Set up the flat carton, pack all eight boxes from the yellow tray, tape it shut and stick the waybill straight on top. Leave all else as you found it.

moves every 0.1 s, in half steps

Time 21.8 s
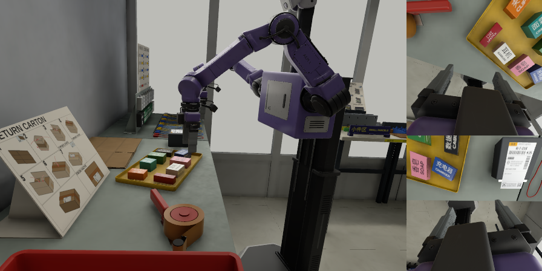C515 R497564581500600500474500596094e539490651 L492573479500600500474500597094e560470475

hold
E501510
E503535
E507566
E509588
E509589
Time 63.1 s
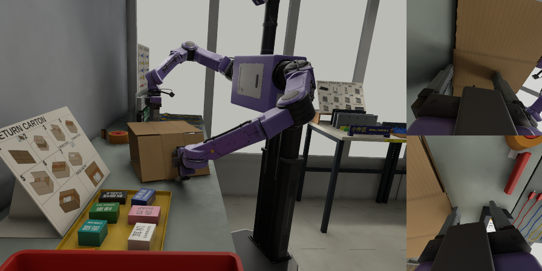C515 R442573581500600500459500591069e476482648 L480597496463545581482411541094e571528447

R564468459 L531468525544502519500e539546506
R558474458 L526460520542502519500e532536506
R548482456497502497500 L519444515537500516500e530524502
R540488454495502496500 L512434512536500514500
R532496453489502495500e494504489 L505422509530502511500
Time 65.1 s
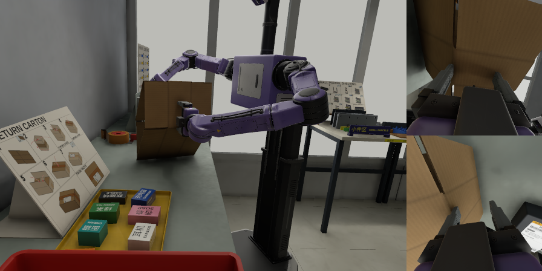C515 R455573565520588456465548580070e478492659 L480550511459500591500400500094e580525444

R502502496487500494500
R502504495487500494500 L499498502
R502502495487500494500
R504504495489500495500
R502502495488500497500
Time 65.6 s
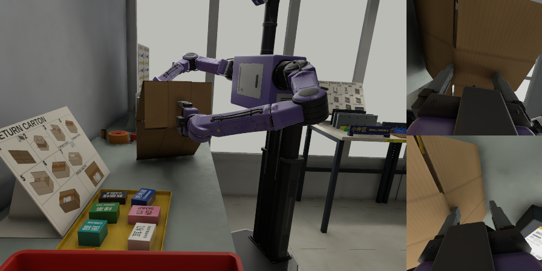C515 R456573564523583449467556576070e479496661 L479550511459500591500400500094e580525444

R502502495487500494500
R502502496487500494500
R502502496487502494500
R502504496487502494500
R504502495487500494500
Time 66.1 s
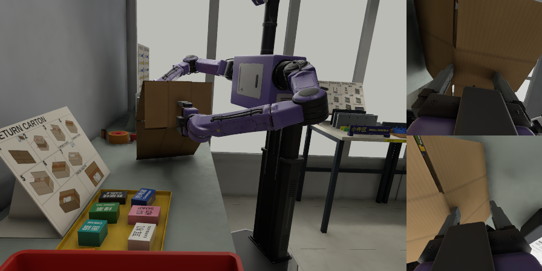C515 R456574563526576441470565570070e480499663 L479550511459500591500400500094e580525444

R504504495489500495500
R502502495489500495500
R502502495487500494500
R502502495487500494500
R502502496487500494500
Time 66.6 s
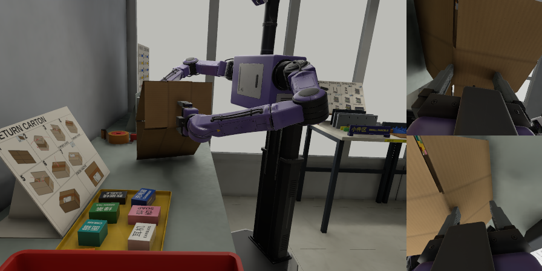C515 R457575562529570434472572564070e480503664 L479550511459500591500400500094e580525444

R502502496487500494500
R503502497487500494500
R504502495487500494500
R502502495489502495500
R502504496489502495500
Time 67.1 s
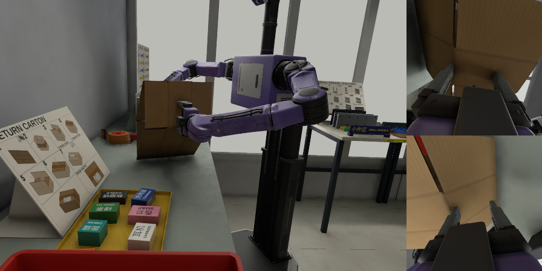C515 R457575561532563429475578557070e480506665 L479550511459500591500400500094e580525444

R502502496489500495500
R502502496487500494500
R502502495487500494500
R502502495487500494500
R502502496487500494500
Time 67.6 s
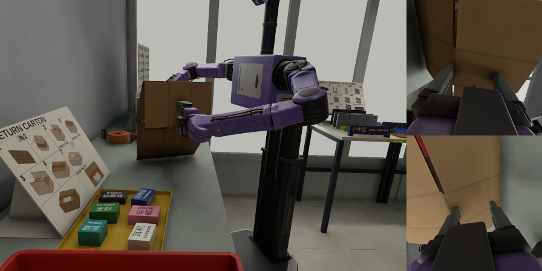C515 R458576560534554423479584549070e481509665 L479550511459500591500400500094e580525444

R503502497487500494500
R503502497489500495500
R502502496489500495500
R502502496489500495500e504522502
R502500495487500494500
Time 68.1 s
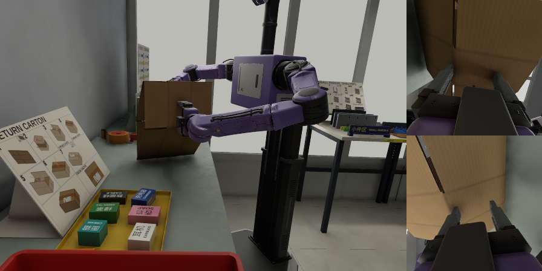C515 R458576560537545419482589542070e481513665 L479550511459500591500400500094e580525444

hold
R501500498
hold
hold
hold
R501500498496502498500
